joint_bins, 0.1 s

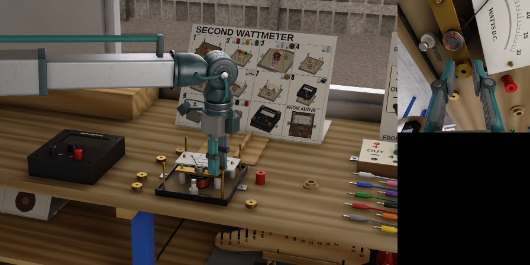R joints -27 87 241 241 0 -87 -134, 890 424 64, 0 0 -100, 32 95 0, 23. Torso joints 607. Base. Camera 1167 -916 702, -22 90 -38, 97 24 1

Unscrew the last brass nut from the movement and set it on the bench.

128 128 128 128 128 128 102 89 128 128 128 128
